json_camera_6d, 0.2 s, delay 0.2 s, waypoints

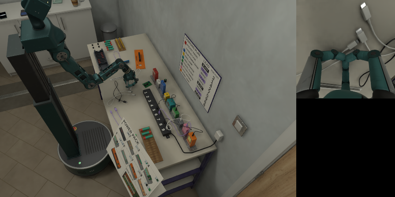R -155 -97 1769, -5 76 65, -96 13 -23, 1, tips 0 -9 134, 7 4 129, -9 5 134. Base. Camera 1298, 1 -64 -77
{"arm": {"position": [-0.155, -0.097, 1.769], "rotation": [0.260, 0.639, -0.724, -0.964, 0.131, -0.230], "gripper": 0.001, "thumb": [0.000, -0.009, 0.134], "index": [0.007, 0.004, 0.129], "middle": [-0.009, 0.005, 0.134]}, "base": [0.000, 0.000, 0.000]}

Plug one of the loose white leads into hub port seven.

{"arm": {"position": [-0.155, -0.103, 1.760], "rotation": [0.247, 0.645, -0.723, -0.967, 0.117, -0.225], "gripper": 0.000, "thumb": [0.000, 0.001, 0.127], "index": [-0.004, -0.002, 0.124], "middle": [0.007, -0.004, 0.122]}, "base": [0.000, 0.000, -0.001]}
